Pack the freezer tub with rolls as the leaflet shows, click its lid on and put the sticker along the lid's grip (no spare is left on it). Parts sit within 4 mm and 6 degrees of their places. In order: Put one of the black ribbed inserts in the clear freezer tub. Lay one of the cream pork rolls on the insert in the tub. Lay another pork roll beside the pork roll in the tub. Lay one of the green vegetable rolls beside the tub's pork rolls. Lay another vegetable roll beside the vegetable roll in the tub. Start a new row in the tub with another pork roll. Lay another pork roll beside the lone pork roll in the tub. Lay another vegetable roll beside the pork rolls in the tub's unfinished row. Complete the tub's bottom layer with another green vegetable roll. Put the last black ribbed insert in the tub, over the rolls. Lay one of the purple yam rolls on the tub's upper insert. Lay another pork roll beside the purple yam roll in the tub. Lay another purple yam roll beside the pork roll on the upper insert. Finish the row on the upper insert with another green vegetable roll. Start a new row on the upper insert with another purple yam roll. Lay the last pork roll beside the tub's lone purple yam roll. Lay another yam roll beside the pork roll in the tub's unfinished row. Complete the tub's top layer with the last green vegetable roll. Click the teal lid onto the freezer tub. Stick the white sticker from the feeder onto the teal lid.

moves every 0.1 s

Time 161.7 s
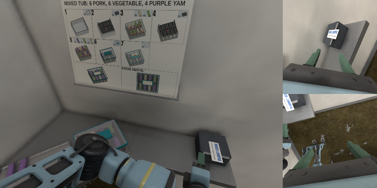C535 R601593267500600500597500476110e634517201 L556621315545535583499592462060e463590302 E514535

L546506492513506503500e540498480
L532509501509504502500
L517507506505503501500
L506505505
hold
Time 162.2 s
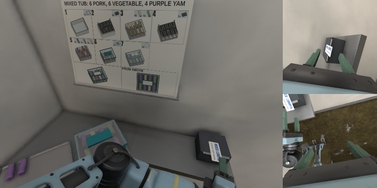C535 R601593267500600500597500476110e634517201 L571624314549523584494597477060e476590296 E514535

L499501501
hold
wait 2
L500501500
hold
hold
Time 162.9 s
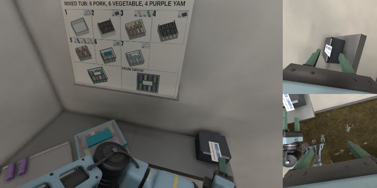C535 R601593267500600500597500476110e634517201 L571625314549524584494597477060e476590296 E514535

hold
L502502508500500500460
L505504517
L505503519
L505501516
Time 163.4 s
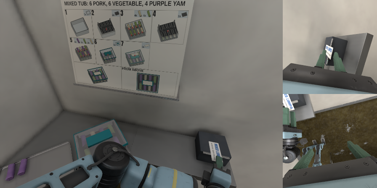C535 R601593267500600500597500476110e634517201 L573626320549523584494597477020e476590296 E514535

L502501509
L501500503
hold
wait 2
L500500500500500500480
hold
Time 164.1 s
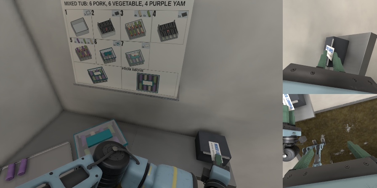C535 R601593267500600500597500476110e634517201 L573626322549524584494597477012e476589296 E514535

hold
hold
L500498500
L499487499
L496476498499499499500e497488510
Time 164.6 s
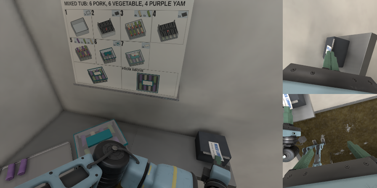C535 R601593267500600500597500476110e634517201 L573624322549524584494597477000e475589297 E514535

L482470503496495497500e487487516
L466471509492491494500e476492518
L453479516489488491500e465499518
L447490519487486490500e461505515
L445495521486484489500e459508512
